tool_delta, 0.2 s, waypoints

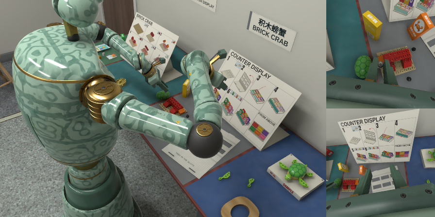R 208 629 864, 52 71 47, 67 0 -75, 44. L 9 867 1156, 59 80 7, 10 1 -99, 14. Base. Camera 956, 0 66 75, 100 0 0

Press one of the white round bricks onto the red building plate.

R500500500 L519530512493501509486 B500500500
